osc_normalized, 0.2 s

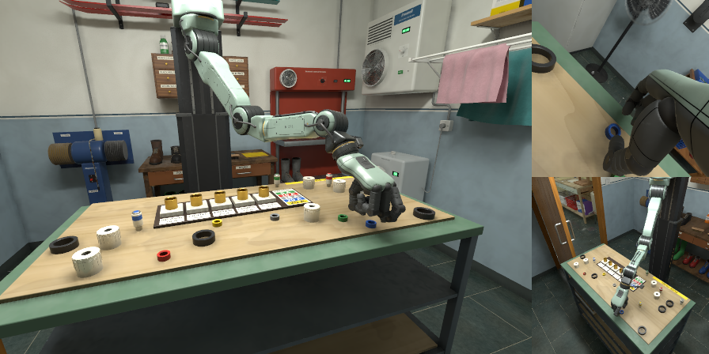R 789 302 30, 6 1 -100, 98 21 6, 24, tips 22 27 129, 22 86 130, 8 53 90, -13 48 80. Base. Camera 1236 -121 300, -91 31 -27, 32 95 -2

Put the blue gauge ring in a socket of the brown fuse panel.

[-0.008, 0.000, -0.048, 0.000, 0.000, 0.000, 0.62, -0.002, 0.009, 0.000, 0.003, -0.012, 0.000, 0.000, 0.000, 0.000, 0.000, 0.000, 0.000, 0.000, 0.000, 0.000]
